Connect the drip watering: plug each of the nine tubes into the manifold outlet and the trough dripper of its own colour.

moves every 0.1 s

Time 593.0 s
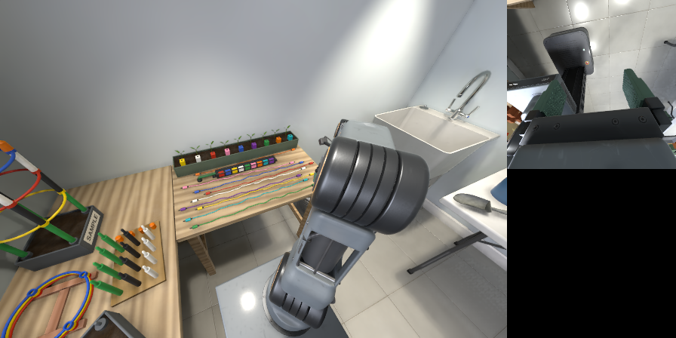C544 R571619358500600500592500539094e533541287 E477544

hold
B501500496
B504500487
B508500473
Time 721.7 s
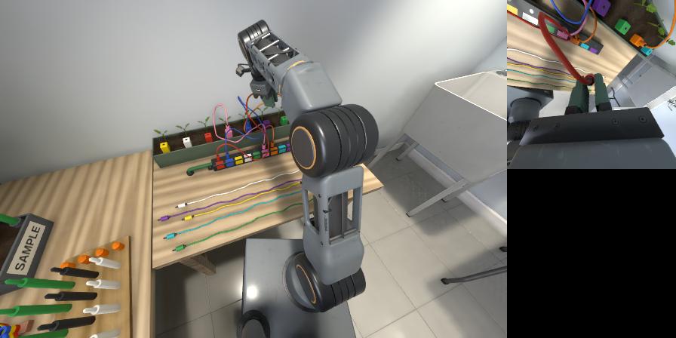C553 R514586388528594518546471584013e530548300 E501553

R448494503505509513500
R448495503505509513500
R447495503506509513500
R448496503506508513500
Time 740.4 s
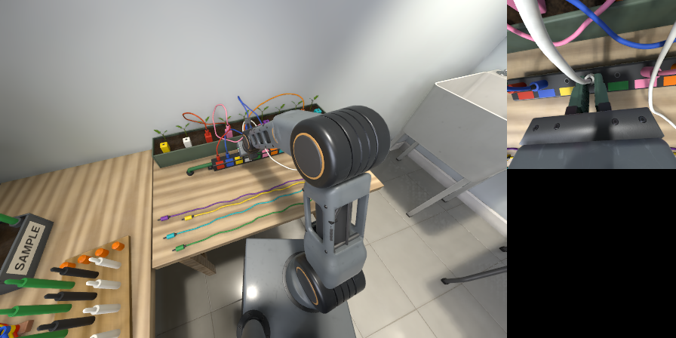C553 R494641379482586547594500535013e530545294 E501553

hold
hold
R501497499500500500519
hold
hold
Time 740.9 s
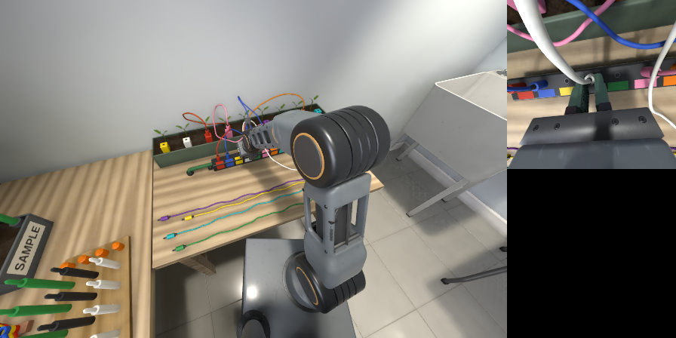C553 R494641379482587547594500535014e530545294 E501553

hold
hold
hold
R500500499
R502494495
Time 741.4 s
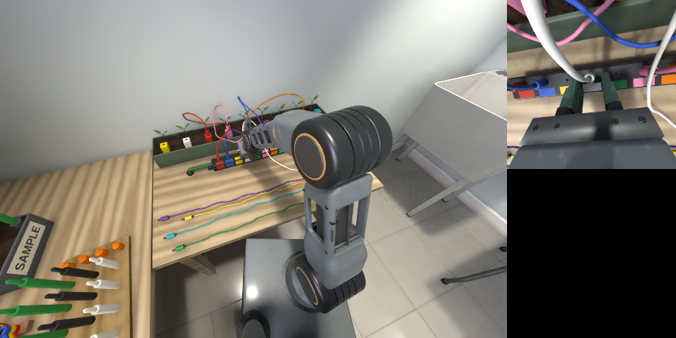C553 R494640379482586547594500535032e530545294 E501553

R504487489
R507480483499499498500
R509476480498497496500
R511472476496493492500
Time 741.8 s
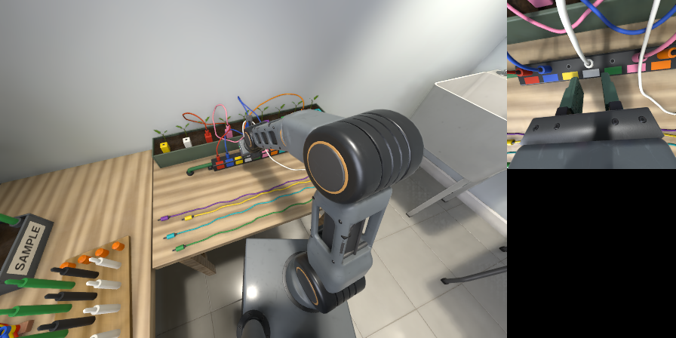C553 R497633372484587546593498537032e533542285 E501553

R512469474495490488500
R512468473494489486500
R514468474493489485500
R520472477493490485500
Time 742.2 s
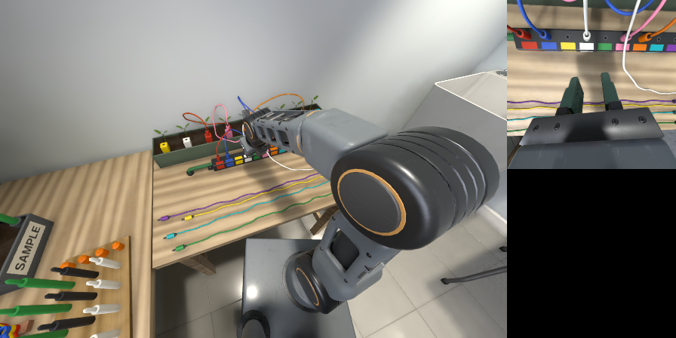C553 R502620362494593537585486550032e538539273 E501553

R528475482493489485500
R536482489493489485500
R541488496492489485500
R543493502493489485500
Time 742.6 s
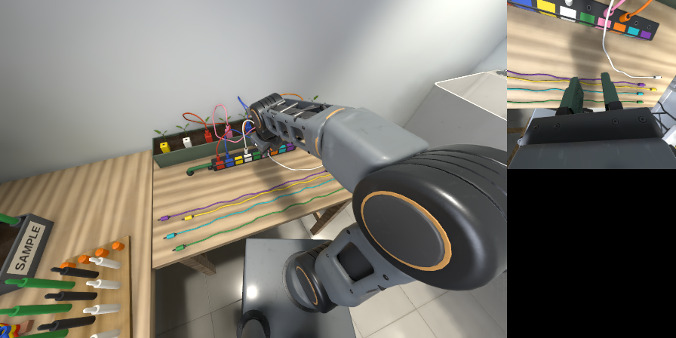C553 R516612356509596528572475565032e541538268 E501553

R543496505493489485500
R544499507493489485500
R543501509493489485500
R543501511493489485500
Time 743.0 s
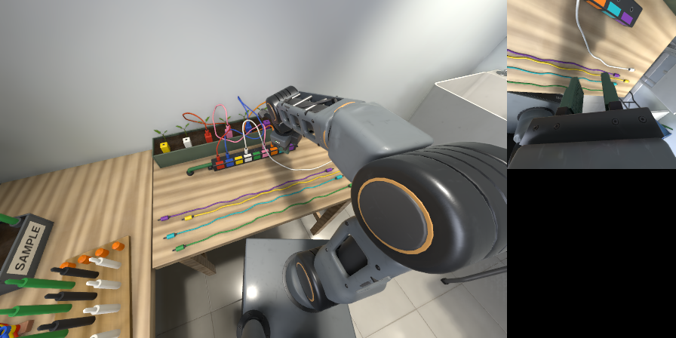C553 R533611359524595521555469578032e541538270 E501553

R543502512493489484500
R542504513494489485500
R541505512494489485500
R540505513494489485500
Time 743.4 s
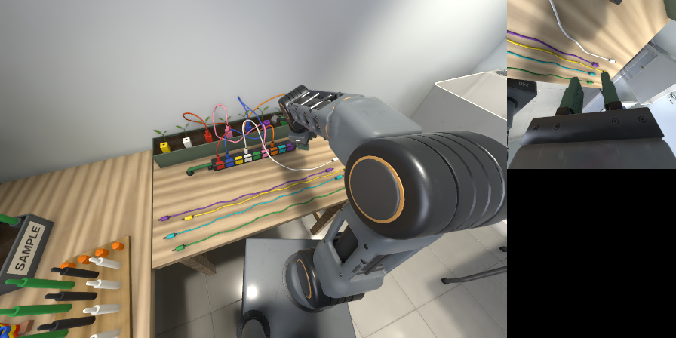C553 R548612363538591517538467587032e541539275 E501553

R540507513493489485500
R540509513493489485500
R539511513494489485500
R538514513494488485500
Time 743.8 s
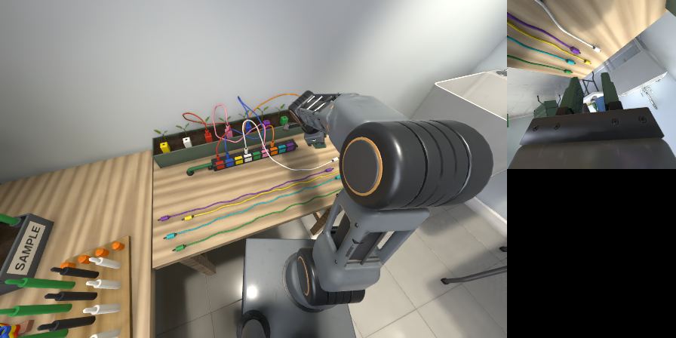C553 R567615368556581516514471595032e542540283 E501553

R536516513493488485500
R534519512493489485500
R532523512494489485500
R529527511494489485500
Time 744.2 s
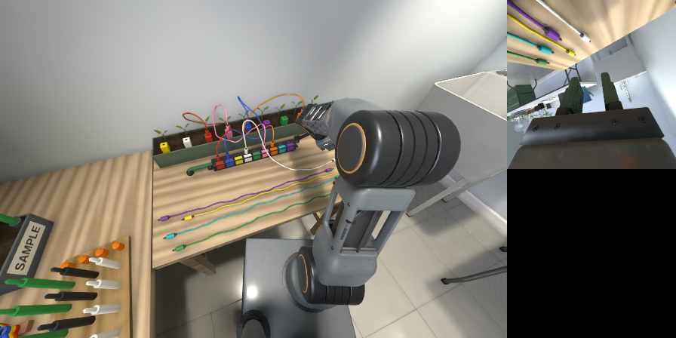C553 R581623373569570519493480598032e544543291 E501553

R525529511494489485500
R520530509494488485500
R514529507493488485500
R508524505494490487500
